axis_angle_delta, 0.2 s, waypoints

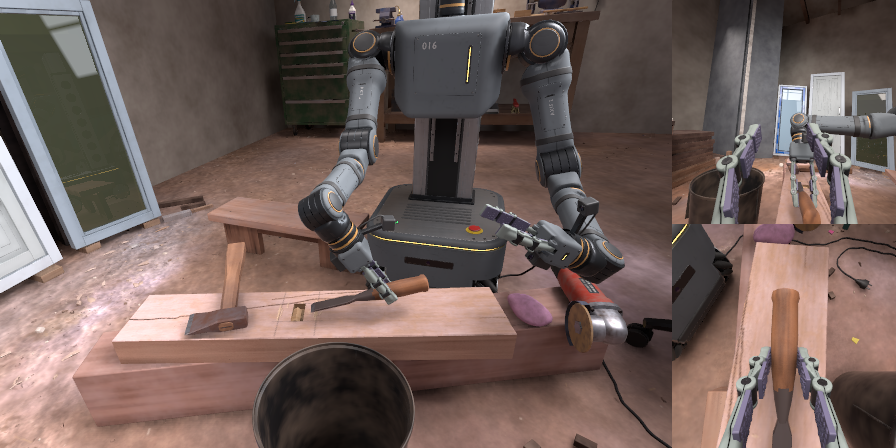R 550 -51 288, -23 49 -84, 92 39 -2, 31. L 537 143 457, 38 -81 44, -92 -38 9, 58. Camera 1164 88 741, -84 -33 -43, -34 94 -5

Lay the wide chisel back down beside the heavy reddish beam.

right position: 0.1 1.1 -2.1; rotation: -0.72 -0.56 0.42 3.5; gripper: 0.0
left position: 0.0 0.0 0.0; rotation: -0.28 0.12 -0.95 0.3
